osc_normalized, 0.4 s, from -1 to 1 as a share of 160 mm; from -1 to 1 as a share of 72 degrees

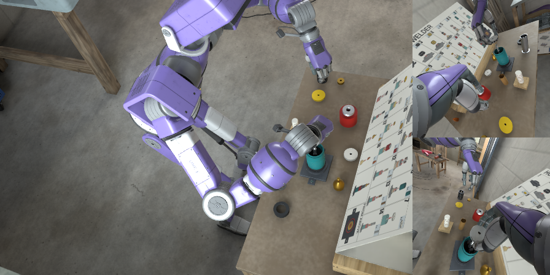R 434 -52 192, -16 10 -98, 35 94 3, 36, tips 15 21 124, 24 72 126, 6 71 125, -10 42 56. L 383 187 183, 0 1 -100, -71 70 1, 13, tips 15 -27 124, 15 -67 126, 7 -43 74, -10 -40 66. Base. Camera 709 -817 1527, -38 42 -82, 91 35 -23

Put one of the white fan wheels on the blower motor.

[-0.001, -0.002, -0.062, 0.002, 0.003, 0.000, 0.56, 0.000, 0.000, 0.000, 0.000, 0.000, 0.000, 0.000, 0.000, 0.000, 0.000, 0.000, 0.000, 0.000, 0.000, 0.000, 0.000, 0.000, 0.000, 0.72, 0.000, 0.000, 0.000, 0.000, 0.000, 0.000, 0.000, 0.000, 0.000, 0.000, 0.000, 0.000, 0.000, 0.000, 0.000]
